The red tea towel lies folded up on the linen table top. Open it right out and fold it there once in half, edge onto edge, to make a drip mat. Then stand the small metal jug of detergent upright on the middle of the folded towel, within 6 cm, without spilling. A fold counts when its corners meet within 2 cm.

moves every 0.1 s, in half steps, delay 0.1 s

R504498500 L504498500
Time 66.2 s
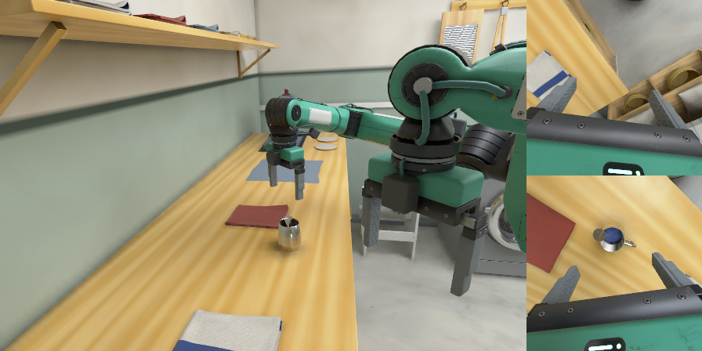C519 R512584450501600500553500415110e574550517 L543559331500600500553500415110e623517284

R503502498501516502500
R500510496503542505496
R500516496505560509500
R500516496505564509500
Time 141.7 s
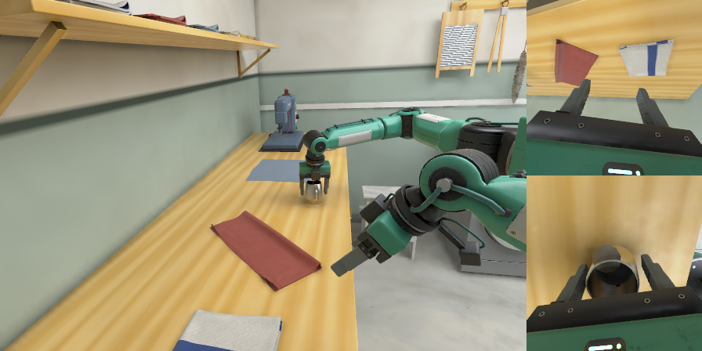C519 R544621532501598520600500498079e635558538 L531577360450577540438500421070e620561273

R502498499500500500490
R502500499500500500490
R503500501500500500490
hold
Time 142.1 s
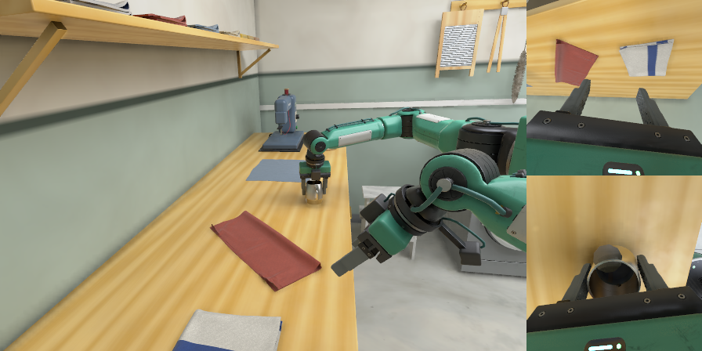C519 R544621531501598520600500498067e635558538 L531577360450577540438500421070e620561273

hold
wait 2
R503476501e498512501
R503454501e503510501
R503440498e496502500
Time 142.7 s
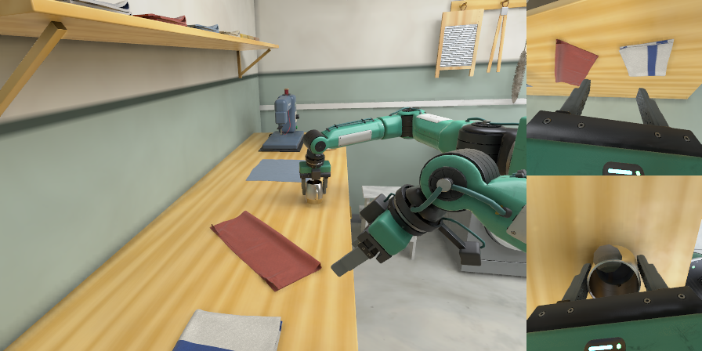C519 R544620532501598520600500498067e635559538 L531577360450577540438500421070e620562274

R503440498
R503462498
hold
R502496499
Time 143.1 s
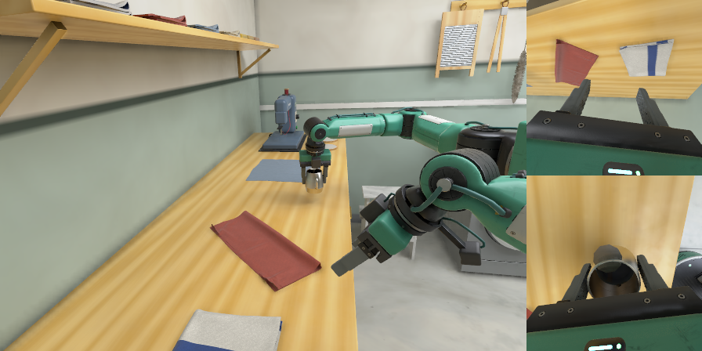C519 R545609532501598520600500498067e636559538 L532577360450577540438500421070e620562274

hold
hold
hold
R502498499
hold
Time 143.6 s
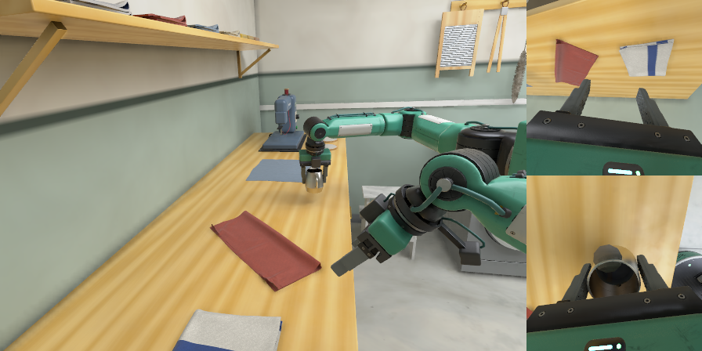C519 R544609532501598520600500498067e636559538 L531577360450577540438500421070e620562274

hold
R502496499
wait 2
R490496478
R473494458
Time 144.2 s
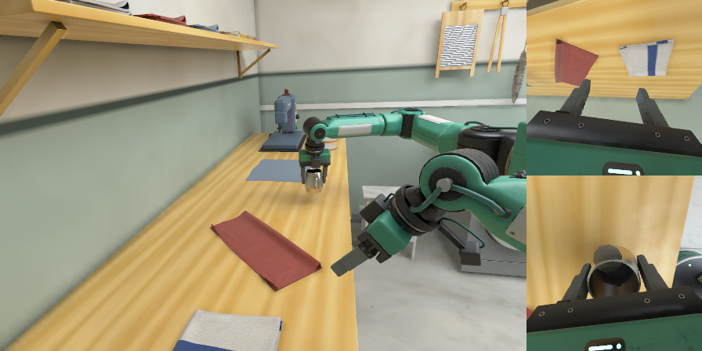C519 R544609531501598520600500498067e635559538 L531577360450577540438500421070e620562274

R461494440e441502497 L502498499e498498504
R453496430e430506494
R450496425e424500493
R449498423e419496487
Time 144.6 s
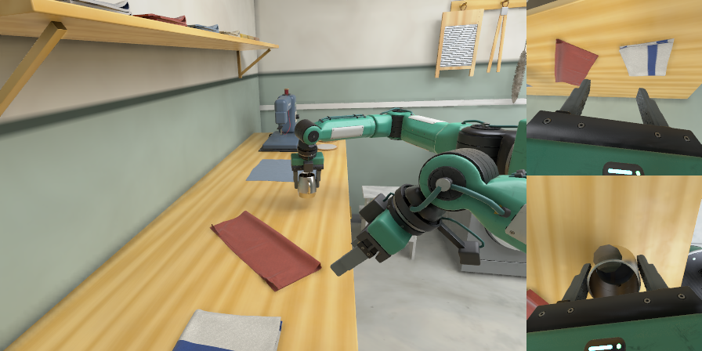C519 R535609518501598520600500498067e624559538 L531577360450577540438500421070e620562274

R448496422e416502482
R448494422
R449496423
R449496423
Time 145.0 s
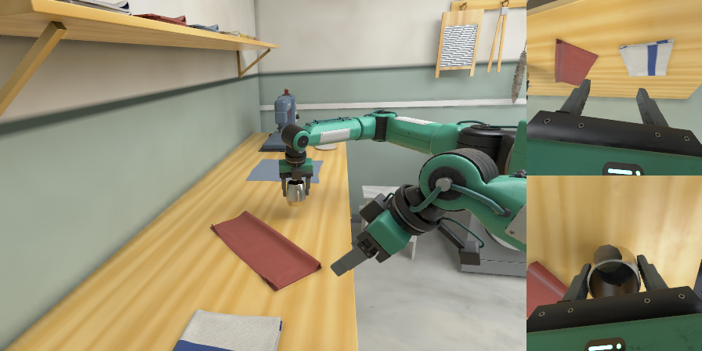C519 R523609502501598520600499498067e607559535 L531577360450577540439500421070e620562274

R449496423
R449496423
R449496423
R449496423
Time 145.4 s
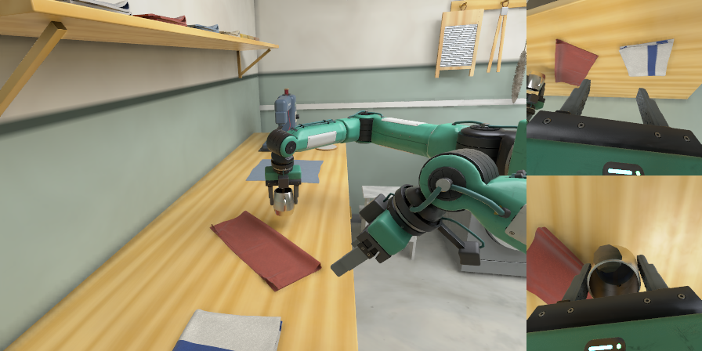C519 R511609486501598520600499498067e590557528 L531577360450577540439500421070e620562274

R448494422
R448494422
R449496423
R453502426
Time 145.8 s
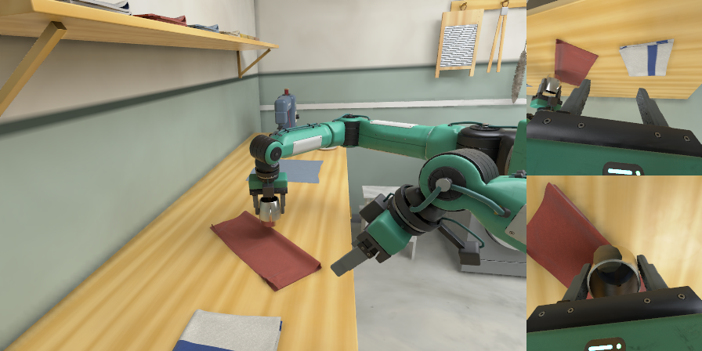C519 R499609469501598520600499498067e574558518 L531577360450577540439500421070e620562274

R462514439e446498450 Le496502505
R472526456
R483534475
R494538485
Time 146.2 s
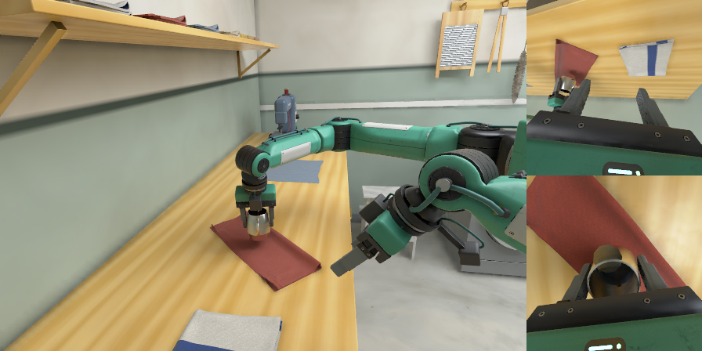C519 R491614457501598520600499498067e562558508 L531577360450577540438500421070e620562274

R499522494
R502504496
R503496498
hold
